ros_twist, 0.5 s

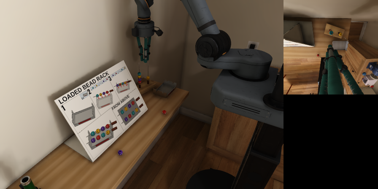R 574 -24 238, 0 0 -100, 68 -73 0, 19. Base. Camera 17 854 724, 45 -68 -57, -84 -54 -2

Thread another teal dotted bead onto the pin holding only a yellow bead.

twist: {linear: {x: 0.055, y: -0.136, z: 0.036}, angular: {x: 0.00, y: 0.00, z: 0.00}}
gripper: {position: 0.014}
cmd_vel: {linear: {x: 0.000, y: 0.000}, angular: {z: 0.000}}
